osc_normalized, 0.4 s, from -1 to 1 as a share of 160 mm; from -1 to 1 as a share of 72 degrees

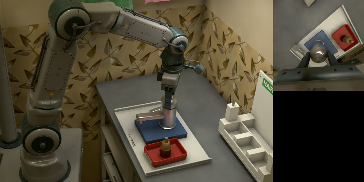R 470 144 974, 0 0 -100, -30 -96 0, 54. Camera 268 -1086 1853, 6 82 -56, 100 -5 3

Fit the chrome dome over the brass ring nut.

[0.001, 0.000, -0.015, 0.000, 0.000, 0.000, 0.20]
